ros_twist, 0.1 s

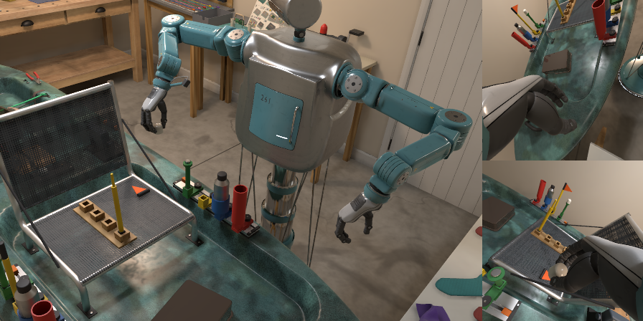R 368 -319 259, -5 18 -98, 99 -12 -8, 24, tips 15 26 125, 24 66 125, 6 65 126. L 363 459 246, -24 20 -95, -73 61 31, 40, tips 15 -19 124, 24 -74 125, 6 -74 126. Base. Camera 1295 746 1066, -67 -50 -55, -63 77 6

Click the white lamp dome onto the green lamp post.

right_twist: {linear: {x: 0.000, y: 0.000, z: 0.000}, angular: {x: 0.00, y: 0.00, z: 0.00}}
right_gripper: {position: 0.010}
right_thumb: {thumb_x: 0.000, thumb_y: 0.000, thumb_z: 0.000}
right_index: {index_x: 0.000, index_y: 0.000, index_z: 0.000}
right_middle: {middle_x: 0.000, middle_y: 0.000, middle_z: 0.000}
left_twist: {linear: {x: 0.000, y: 0.000, z: 0.000}, angular: {x: 0.00, y: 0.00, z: 0.00}}
left_gripper: {position: 0.040}
left_thumb: {thumb_x: 0.000, thumb_y: 0.000, thumb_z: 0.000}
left_index: {index_x: 0.000, index_y: 0.000, index_z: 0.000}
left_middle: {middle_x: 0.000, middle_y: 0.000, middle_z: 0.000}
cmd_vel: {linear: {x: -0.008, y: 0.082}, angular: {z: -0.66}}
